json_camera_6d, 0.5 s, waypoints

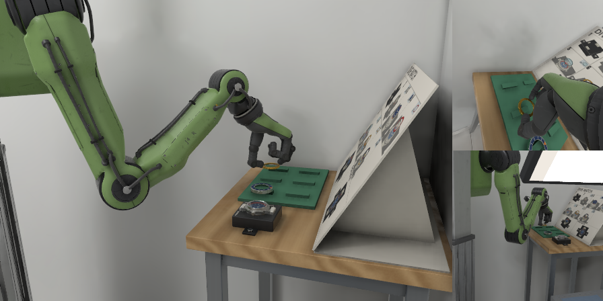R 103 39 925, 3 96 27, 94 -12 32, 22, tips 17 21 107, 17 71 108, 6 44 66, -10 41 58. Base. Camera 331, -3 -96 -27
{"arm": {"position": [0.103, 0.039, 0.925], "rotation": [-0.341, -0.243, 0.908, 0.939, -0.118, 0.322], "gripper": 0.022, "thumb": [0.017, 0.021, 0.107], "index": [0.017, 0.071, 0.108], "middle": [0.006, 0.044, 0.066], "ring": [-0.010, 0.041, 0.058]}, "base": [0.000, 0.000, 0.000]}

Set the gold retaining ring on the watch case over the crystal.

{"arm": {"position": [0.114, 0.035, 0.899], "rotation": [-0.178, -0.319, 0.931, 0.980, -0.140, 0.139], "gripper": 0.007, "thumb": [0.016, 0.026, 0.105], "index": [0.018, 0.064, 0.106], "middle": [0.006, 0.044, 0.063], "ring": [-0.010, 0.042, 0.057]}, "base": [0.000, 0.000, 0.000]}
